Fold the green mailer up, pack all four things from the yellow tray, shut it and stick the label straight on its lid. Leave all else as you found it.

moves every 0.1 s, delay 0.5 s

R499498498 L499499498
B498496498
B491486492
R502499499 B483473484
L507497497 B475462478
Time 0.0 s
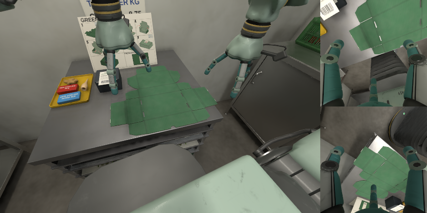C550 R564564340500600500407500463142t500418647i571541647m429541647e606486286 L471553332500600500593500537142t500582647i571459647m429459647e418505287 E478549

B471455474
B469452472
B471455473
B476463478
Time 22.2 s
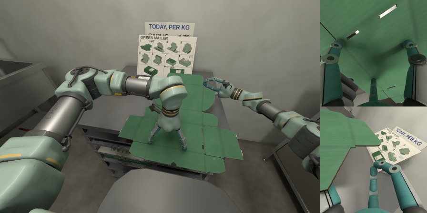C542 R566587399424502565564478574074t500382622i507504646m492504647e608571291 L509607323500600500521500598142t500582647i571459647m429459647e440548333 E511541

L471482510500504500500t500487501i490506500m511506500
L455485516500508500500t500492500i491505499m510505500
L442491520500510501500t500495500i491506500m511505500
L436495523500512501500t500496500i490506500m511506500
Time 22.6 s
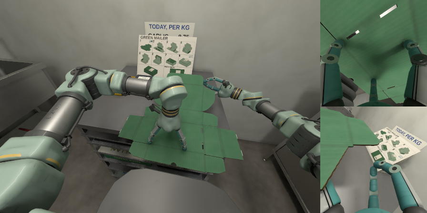C542 R566587400425502566564478574074t500382622i507504646m492504647e608571292 L509607323500600500521500598142t500582646i571459647m429459646e440548333 E511541

R498498498 L435496524500512502500t500495500i490506500m510505500
L435497525500512502500t500493500i496502500m504502500
L435497524500512502500t500492500i496502500m503502500
L437498523500512501500i499500500m500501500
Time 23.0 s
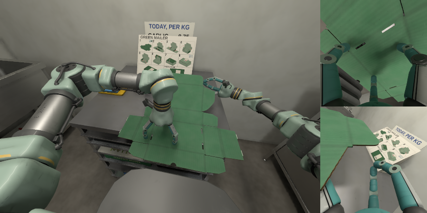C542 R566587400425502566564479574074t500382622i507504646m492504647e608571291 L499603326499600500526500597116t500567647i557467647m442467647e432544331 E511541

L447506519500510501500t500491500i482511498m518511498
L460514514500508501500t500501500i499501500m501501500
L476518509t500498500i496502500m504502500
L488516504i508495501m492495501
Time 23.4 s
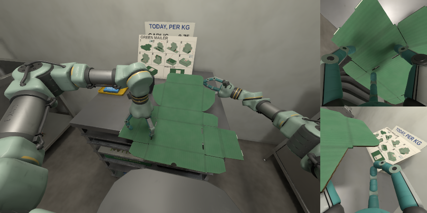C542 R566587399425502566564478574074t500382622i507504646m492504647e608571291 L479602334498600500538501592097t500560647i548472647m452472647e413541325 E511541

L496513501t500499500i505497500
L498514499
Lm496497501
Lm495497501
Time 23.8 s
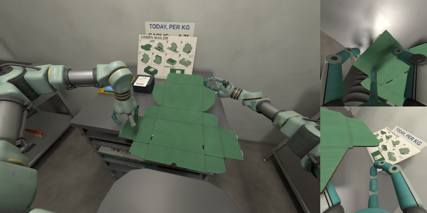C542 R566587400425502566564478574074t500382622i507504646m492504647e609571291 L463604340497600500548501588081t500554647i540477647m460477646e399541318 E511541

Lm495496502
L499513498t500501500m494496502
Lm494496502
Lm493496503
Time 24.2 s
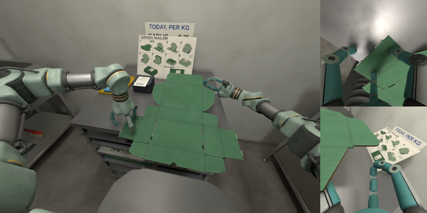C542 R566587400425502566564478574074t500382622i507504646m492504647e608571292 L461607342498600500549501587087t500553647i546474647m457476645e397543317 E511541

Lm493495503
Lm492495503
hold
Lt500502501m491494503
R499492494 Lm490494503
R500480484500501500500 Lt500503501
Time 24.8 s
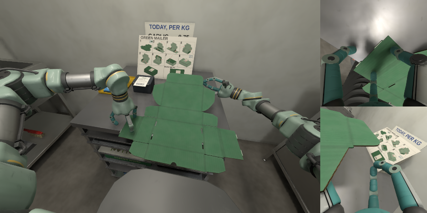C542 R566587400425502566564478574074t500382622i507504646m492504647e608572292 L461607342500600500549500587088t500552646i546473647m457475645e396543317 E511541

R498468473500500500500 Lm489494502
R493460465501497500500t500500501 Lm489493502
R487459461503494500500 Lm488493502
R483463458505491500500t500501502 Lt500504500m487493502
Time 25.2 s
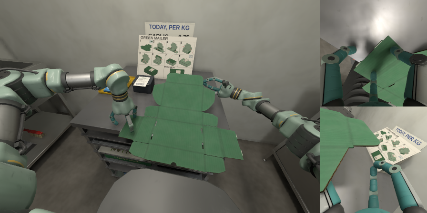C542 R566587400425502566564478574074t500382622i507504646m492504647e608571292 L461607342500600500549500587087t500552646i546473647m457475646e396543317 E511541

R480468455507489500500t500502502 Lm487492502
R479474451508488500500 Lm486492502
R479480448511487500500 Lt500504500
R479487447515487501500t500498498 Lm485491501
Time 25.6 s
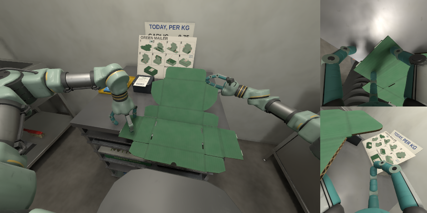C542 R565577392424502565563478574073t500383623i507504646m492504647e617568285 L461606342500600500549500587087t500552647i546473647m457475646e396543317 E511541

R478495447517488496500t500497497
R477502449516491488500 Lm484491501
R479509452515496480500
R482515457513501476500 Lm483490500
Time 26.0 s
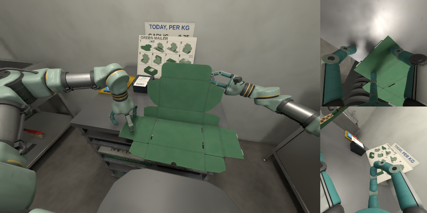C542 R559567377418497557555472579071t500386626i507504646m492504647e625564277 L461606343500600499550501587088t500553647i546473647m457475647e396543317 E511541

R486519464512506476500
R490521470510509479500 Lm483490500
R495521475508511484500 Lm482490500
R499520479506513489500
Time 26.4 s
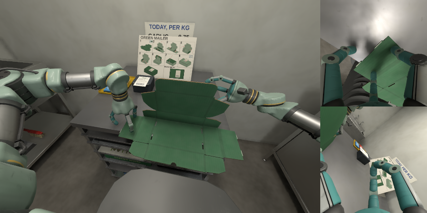C542 R552566360411494546543455578072t500385625i507504646m492504647e630566269 L461606343500600499549501587089t500553647i546473647m456475647e396543317 E511541

R502514489503508497500 Lm482489500
R502507505498498505500 Lt500502500m481489500
R502503520494490512500
R504500530492487518500
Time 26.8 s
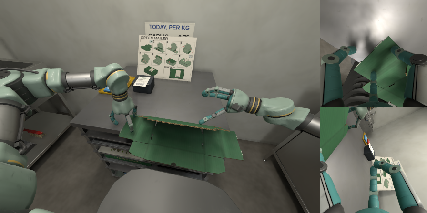C542 R548573349415510552534436569072t500385625i507504646m492504647e636561261 L461606343500600499550501587089t500554646i546473647m456474646e396543317 E511541

R508500534492489522500 Lt500501501m480489500
R512501534491492525500 Lm480489500
R516505537488498523500
R519510541484505516500 Lm480489499
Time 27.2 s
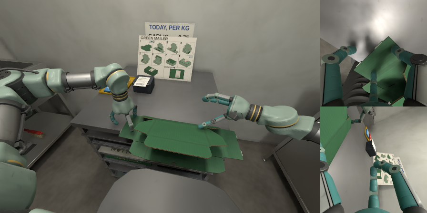C542 R549576347418512557536435566070t500388628i507504646m492504647e638560257 L461607343500600499549501587090t500554646i546473647m456475646e396543318 E511541

R521515545482511509500 Lm479489499
R522521546483515504500
R519520538487513502500
R512515524492509501500 Lt500501500m478489499
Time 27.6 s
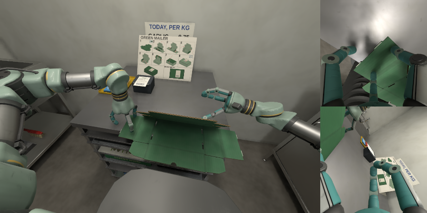C542 R551576357411498546541451577073t500384624i507504646m492504647e632570265 L461606343500600499550501587089t500553647i546473647m455474646e396543317 E511541

hold
hold
Lm478488499
R500499500 Lt500501500
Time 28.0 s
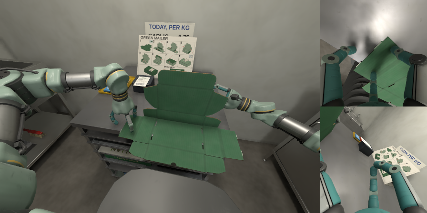C542 R558582371417497556554471579073t500384623i507504646m492504647e627573271 L461606343500600500550500587089t500553647i546473647m455474646e396543317 E511541

Lm477488499
R502500499 L500511495t500497500i497502500m492496501
R514506495 L502501495t500488500i490506500m507505501
R528512490 L507490494501499504500i490506500m509506500
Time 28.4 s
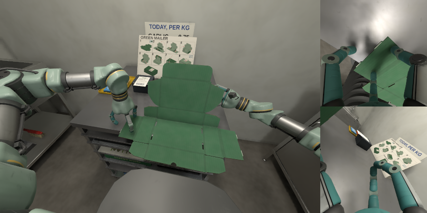C542 R560584376420500560559475577073t500383623i507504646m492504647e626573273 L461606343500600499550500587089t500553647i546473647m455474646e396543317 E511541

R538514487503499499500 L526486491501496503500t500488500i490506500m510506500
R540510486507498498500 L547485489502492501500t500488500i490506500m510506500
R534498486517495495500 L563488485501489500500t500494499i493504499m507504499
R526486486527493493500 L569493484501488500500t500480494i476514491m524513492
